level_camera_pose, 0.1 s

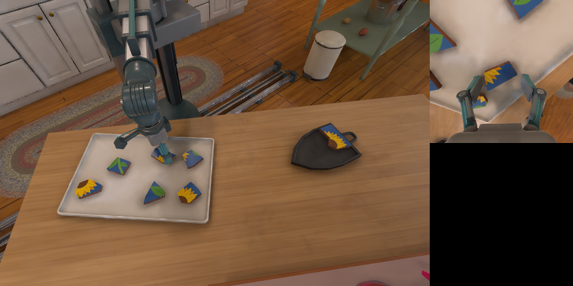R -175 598 382, 0 100 0, -58 0 82, 76. Camera 627, -1 82 57, 100 1 0
R456650345500600500442500582076

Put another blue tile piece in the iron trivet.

R456651345
